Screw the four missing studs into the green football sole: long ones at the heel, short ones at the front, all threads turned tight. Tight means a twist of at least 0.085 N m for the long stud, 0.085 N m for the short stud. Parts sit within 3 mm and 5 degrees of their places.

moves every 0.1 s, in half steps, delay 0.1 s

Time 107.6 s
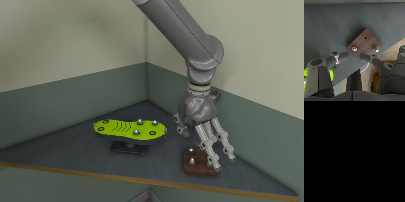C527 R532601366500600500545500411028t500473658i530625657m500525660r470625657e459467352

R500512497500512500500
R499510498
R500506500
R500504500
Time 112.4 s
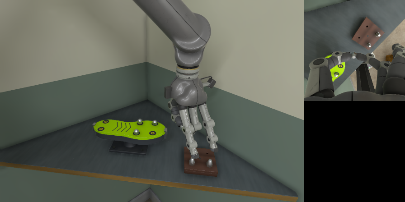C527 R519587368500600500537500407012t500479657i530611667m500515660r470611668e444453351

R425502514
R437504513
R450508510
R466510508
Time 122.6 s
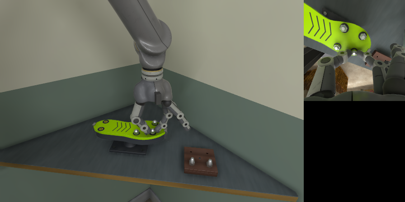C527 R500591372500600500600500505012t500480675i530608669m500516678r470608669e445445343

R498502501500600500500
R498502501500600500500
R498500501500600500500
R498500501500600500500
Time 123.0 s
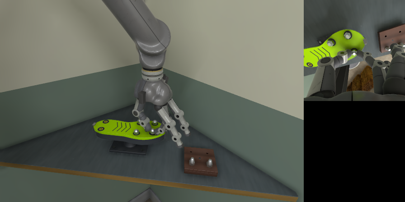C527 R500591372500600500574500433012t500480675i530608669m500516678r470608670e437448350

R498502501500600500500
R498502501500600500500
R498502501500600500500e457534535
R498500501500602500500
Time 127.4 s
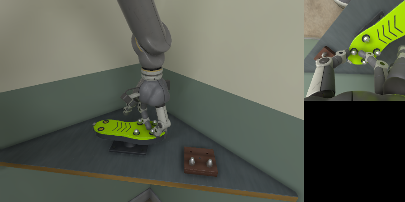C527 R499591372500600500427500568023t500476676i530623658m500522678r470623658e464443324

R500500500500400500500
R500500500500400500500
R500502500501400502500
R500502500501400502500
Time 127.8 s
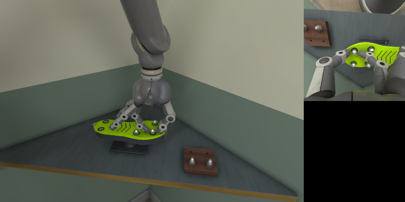C527 R499590372500600500400500496023t500476676i530625657m500522678r470625657e471444318

R500500500500406500500
R498500501500442500500
hold
hold
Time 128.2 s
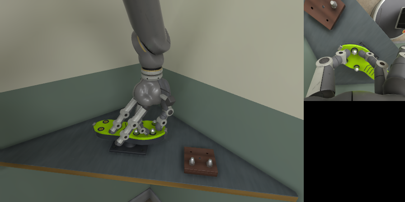C527 R499590373500600500412500452023t500476676i530625657m500522678r470625657e474445314

hold
R499502498500504500500t500505500m500495500
R499502498500506500500
R499502498500510500500t500506500m500495500
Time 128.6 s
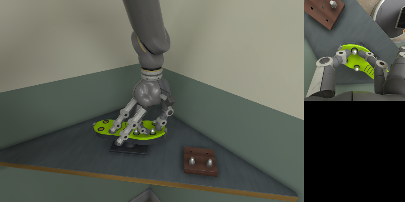C527 R499590373500600500411500454017t500478676i530625657m500519678r470625657e474445315

R500502500500518500500t500506500m500495500
R500502500498538501500t500506500m500495500e486496515
R499502498498562501500t500501499m500498499
R499502498500584500500t500503498i500497503m500494497r500495504
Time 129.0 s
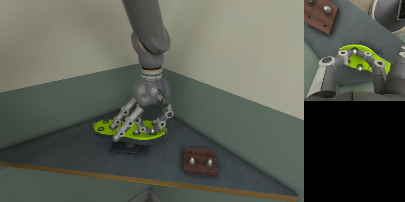C527 R499590373500600500402500482012t500482676i530625657m500517679r470625657e471444317

R499504498500598500500i500494505r500493506
R500502500498604501500i500493506m500495498r500492506
R499502498498604501500i500494505r500492506
R499502498500604500500i500494504r500493505
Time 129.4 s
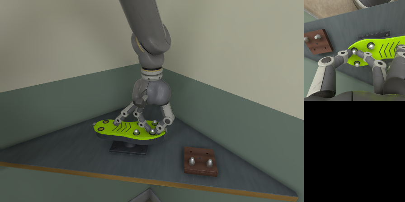C527 R500591373500600500417500556011t500481676i530618663m500516678r470616664e465443323

R499502498500604500500i500496503r500494504
R499500498501604502500i500496503r500494504
R500500500501604502500i500495503e467498530
R497500500500602500500i500497502
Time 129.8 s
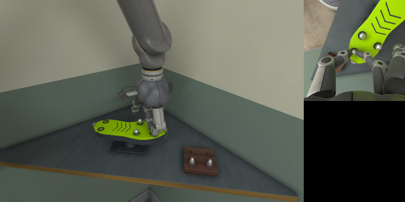C527 R500591372500600500484500599012t500481676i530612667m500517678r470609668e459442329

R497500500500602500500i500498501
R498500501500602500500i500498501m500496499
R497500502500604500500
R492500506500604500500
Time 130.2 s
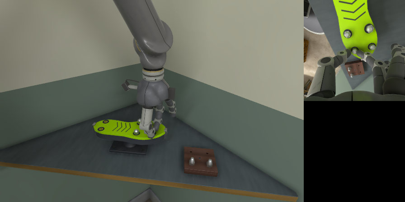C527 R501591371501600499560500580015t500477677i530609669m500516678r470608669e452443335

R487500512501604502500
R484500522504604502500m500497499
R481500532503602500500
R498500511500474500500 B500500500
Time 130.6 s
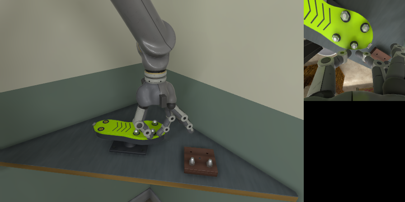C527 R501591366500600497599501514008t500481676i530608669m500512677r470608669e446445341

Rt500504499
Rm500499500
hold
R500500507t500505499
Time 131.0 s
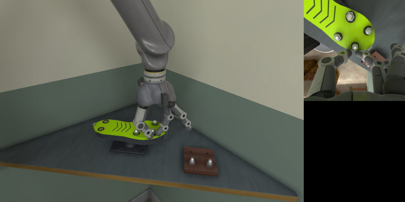C527 R502591368500600497590501544007t500481676i530608669m500512676r470608669e449444339

hold
hold
Rt500506498m500499500
hold
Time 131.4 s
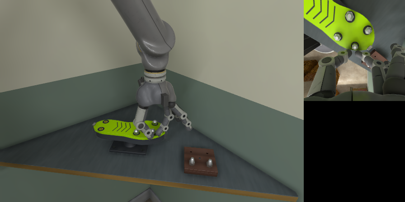C527 R502591367500600497590501543006t500481676i530608669m500511676r470608669e449444339

R500500507
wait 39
R501496504
R501494504t500502499i500505497m500503501r500505497
R500492507503498500500t500497499i500512492m500509501r500511492
R497494510503496500500t500494500i500514489m500512502r500515489
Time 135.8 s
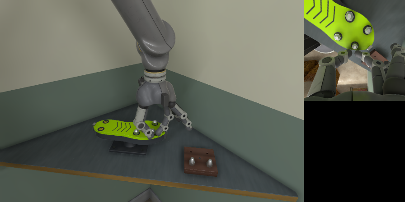C527 R502590368500600498590501543007t500482676i530611667m500512677r470611667e449443338

R496498508503492500500t500493500i500511491m500509501
R494500509503488500500r500506495
R493502510501488502500m500502500r500502498
R492502513500488500500
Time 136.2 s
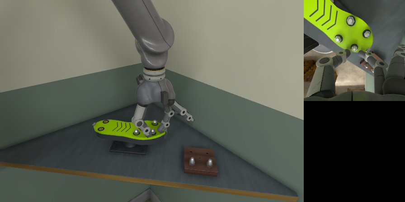C527 R501590370500600500587500549023t500475676i530622659m500522678r470624658e449443337

R494502512500490500500
R494502509500492500500i500502498
hold
hold
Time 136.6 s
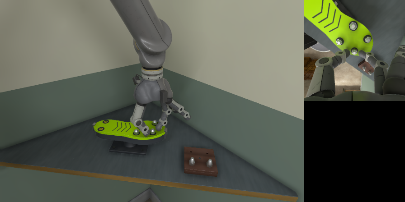C527 R499590372500600500584500555024t500475676i530623659m500523678r470624657e449443338

hold
R500500500500502500500t500505500i500502498m500495500
R500500500500506500500
R500500500500510500500t500505500m500495500
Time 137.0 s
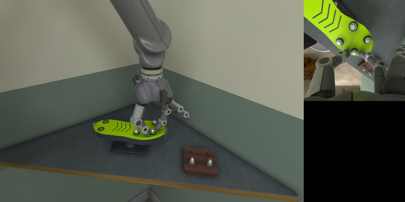C527 R499590372500600500585500553018t500478676i530622659m500519678r470624657e449443338

R500500500500516500500t500505500m500495500
R500500500500538500500t500505500m500495500
R502500499500562500500t500505500m500499500
R499502498502580499500t500502499i500502498m500496498r500499501
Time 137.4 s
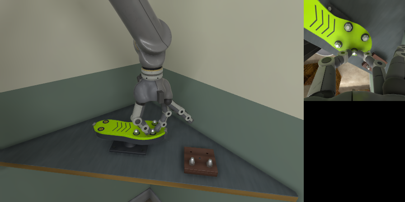C527 R499590372500600500597500526012t500482676i530622660m500517679r470624657e447444340

R499502498502592499500t500502498i500499501m500494497r500494505
R500502500500596500500i500497502r500493506
R500500500498594501500t500502499i500496503r500492506e464518535
R499500498500594500500r500492506
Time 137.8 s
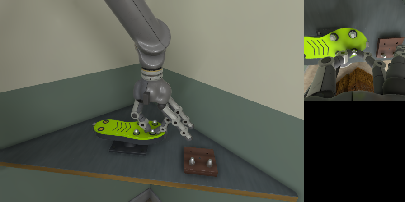C527 R500590372500600500589500455011t500481675i530618663m500516678r470618663e440447347

R497500500500596500500i500494505r500492506
R499500498500596500500
R500500500500594500500i500496503r500495503
R498500501500594500500t500503499i500501499
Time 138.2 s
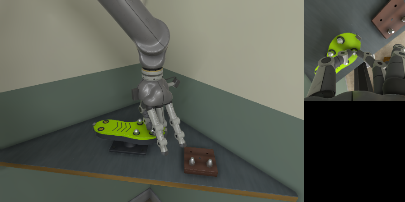C527 R500590372500600500535500406011t500481676i530613667m500516678r470610669e432451353

R498500501500596500500
R498500501499596498500
R498500501499594498500
R498500501500594500500e463540531
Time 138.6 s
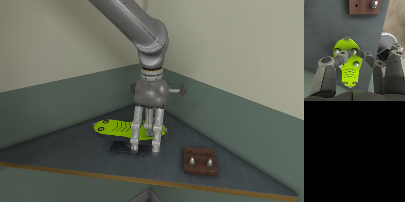C527 R499590372500600500462500408011t500481675i530611668m500516678r470608669e424458360

R500500500500596500500
R500500500500596500500
R498500501500588500500
R500500500500554500500
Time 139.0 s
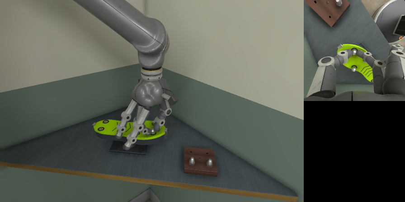C527 R499590372500600500410500456011t500481675i530611668m500516678r470608669e417467366

hold
hold
hold
R500500500500496500500t500501499i500502499m500498499
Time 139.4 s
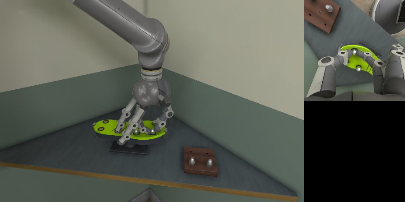C527 R499590372500600500407500463011t500481675i530611668m500516678r470608669e416468366

R500500500500492500500t500499500i500501500m500499500
R500498500500480500500t500498500m500502500
R500498500500464500500t500497500m500503500
R500500500500444500500t500496500m500504500
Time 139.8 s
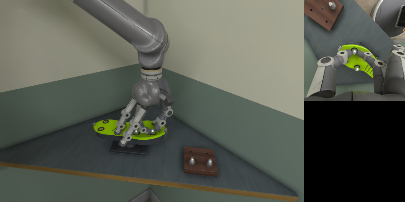C527 R499590372500600500414500449015t500479675i530611668m500518678r470608669e417466365

R500500500500428500500i500503498m500504500r500504498
R502500499500414500500i500508494r500510493
R502500499500404500500t500498500i500510492r500512491
R502498499500400500500i500509492m500501500r500511492
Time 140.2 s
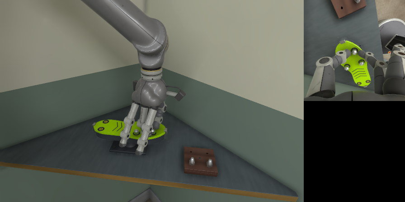C527 R499590372500600500463500407022t500476676i530617663m500522678r470616664e424458360

R499498498500398500500i500505495r500507494
R500500500500398500500i500505496r500504497
R500500500500400500500i500503497r500502498
R500498500500400500500
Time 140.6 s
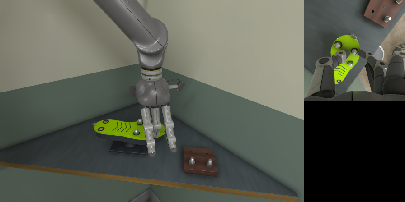C527 R499590372500600500540500409023t500475676i530619662m500522678r470625657e432451353

R499498498500398500500i500505496
R502500499500398500500i500503497
R502500499498400501500r500503497
R500500500498400501500i500505496r500503497
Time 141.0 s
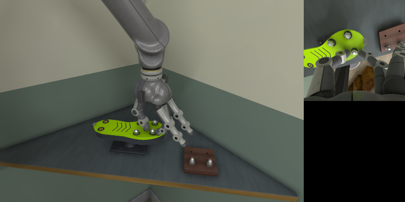C527 R500590372500600500594500465023t500475676i530617663m500522678r470620661e441446346

R500500500501400502500i500505496e529488473
R500500500501400502500r500503497
R500500500500398500500i500505496r500503497
R500498500500400500500r500506495
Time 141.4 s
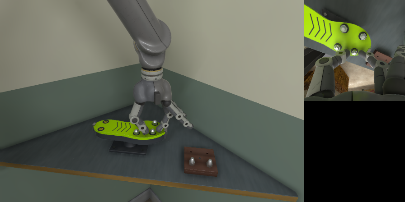C527 R499590372500600500591500542023t500475676i530622660m500522678r470618663e448444339

R500498500500400500500r500507494
R500500500500398500500i500503497r500505496
R500500500500400500500r500503497
R502500499500400500500
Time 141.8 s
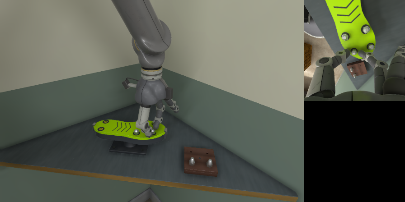C527 R499590373500600500534500594023t500475676i530622659m500522678r470623658e454442333

R502500499500398500500
R500500500500400500500
R500500500498400501500
R499500498498400501500
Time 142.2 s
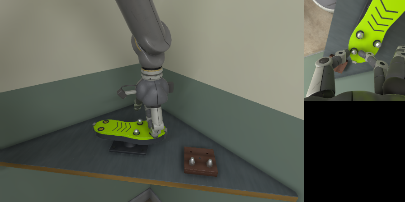C527 R499590372500600500456500590023t500475676i530622659m500522678r470625657e461442326

R500498500500400500500
R500498500500400500500e523502477
R500500500501398502500
R500502500501398502500
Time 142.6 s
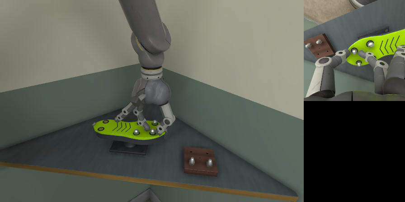C527 R499590373500600500405500532023t500475676i530622659m500522678r470625657e467443320

R500502500500400500500
R499500498500400500500
R499500498500406500500
R500500500500442500500
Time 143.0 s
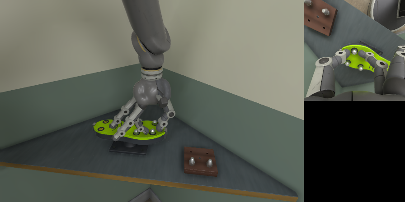C527 R499590372500600500410500457023t500475676i530622659m500522678r470625657e474445314

hold
hold
hold
R502500499500504500500t500504500i500503498m500496500
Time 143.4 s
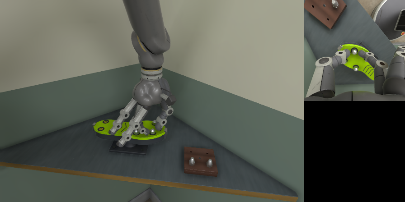C527 R499590372500600500413500450023t500475676i530622659m500522678r470625657e474445314

R500500500500506500500m500495500
R498500501500510500500t500504500m500495500
R500500500500518500500t500504500m500495500
R502500499500538500500t500504500m500495500
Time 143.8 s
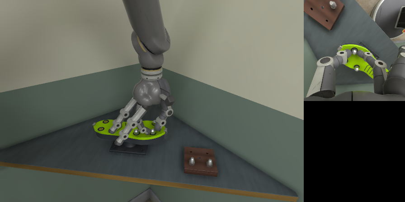C527 R499590373500600500409500458014t500480676i530624657m500517678r470625657e474445315

R502500499500560500500t500504500m500499500e480492520
R500500500500580500500t500499500m500498499
R500500500500594500500t500502499i500496503m500493497r500496504
R500502500500600500500i500493506r500493506
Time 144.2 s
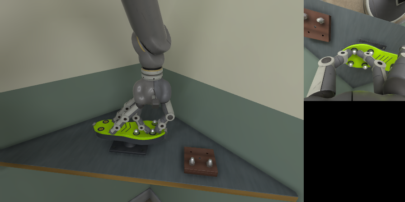C527 R499590372500600500401500516012t500481676i530623658m500516678r470624657e469444319

R500500500500600500500t500503499i500493506m500494498r500493506
R500500500500600500500i500493505r500494505
R500500500500598500500i500492506r500494504
R502498499500598500500i500493505
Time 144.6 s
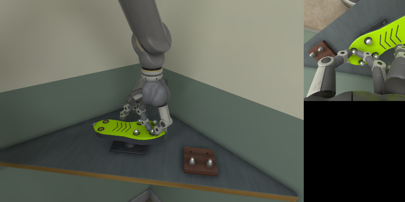C527 R499590373500600500441500581011t500481676i530614665m500516678r470616664e463442325

R500498500500600500500i500494504r500496503
R500498500500600500500r500495503
R500498500500600500500r500495503e466500531
R499500498500600500500
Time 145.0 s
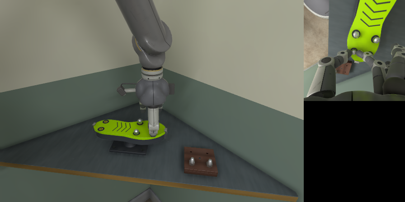C527 R500590373500600500515500599011t500481676i530609669m500516678r470609669e457442331

R499502498500598500500
R499502498498598501500
R499500498498600501500
R499500498500600500500
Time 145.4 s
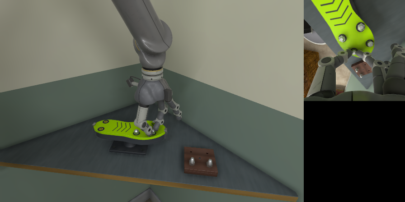C527 R500590372500600500580500560011t500481676i530609669m500516678r470608669e450443337

R499500498500598500500
R499500498500598500500
R498502501499600498500
R498500501499600498500
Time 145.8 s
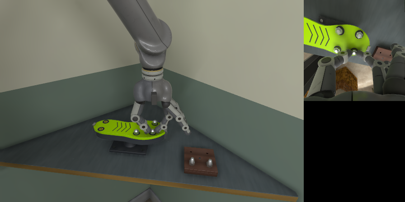C527 R500590372500600500599500486011t500481676i530609669m500516678r470608669e443445344

R498500501500598500500e461518535
R498500501500598500500
R498500501500600500500
R498500501500600500500
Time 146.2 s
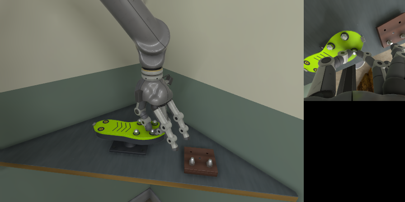C527 R499590372500600500561500420011t500481676i530609669m500516678r470608669e435450351

R500502500500598500500
R498502501500598500500
R498500501500592500500
R500500500500556500500
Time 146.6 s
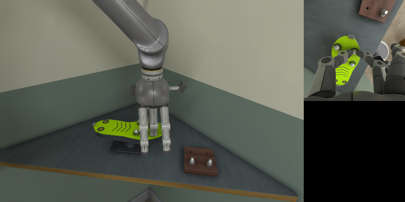C527 R499590372500600500490500401011t500482675i530609669m500516678r470608669e427455358

R500500500500518500500
hold
hold
R500500500500496500500t500501499m500497499
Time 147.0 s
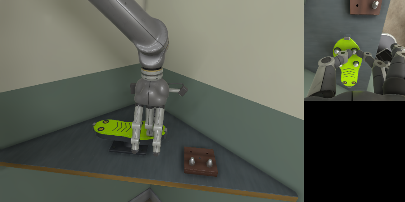C527 R499590372500600500482500402011t500482675i530608669m500516678r470608669e426456358

R500500500500490500500t500499500m500500501
R500500500500478500500t500498500m500502500
R500500500500464500500t500497500m500503499
R500500500500446500500t500496500m500504499
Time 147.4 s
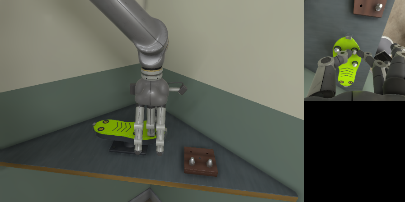C527 R499590372500600500499500400014t500480675i530608669m500518678r470608669e428455357

R500500500500428500500m500504500
R502500499500412500500t500497500i500507495r500507495
R502498499500400500500i500511492m500502500r500512492
R502498499500396500500i500511492r500512492
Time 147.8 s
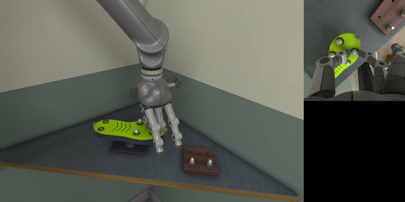C527 R499590372500600500560500420022t500477675i530614665m500522678r470614665e435449351

R500500500500394500500i500508494r500509493
R500500500500394500500i500506495
R500500500501396502500r500502498e531486471
R500498500501396502500i500503498r500504496
